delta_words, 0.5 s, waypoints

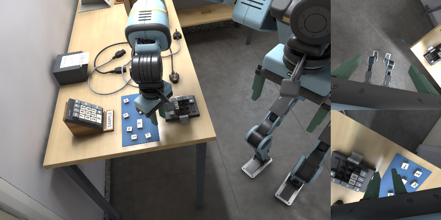R -84 601 468, 1 100 1, -66 1 -75, 26. L 198 393 309, 0 100 0, -68 0 73, 110. Base. Camera 663, -8 77 64, 99 10 0

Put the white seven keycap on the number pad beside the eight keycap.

R left 39 down 17 near 34 cw 27 L right 0 B500500500
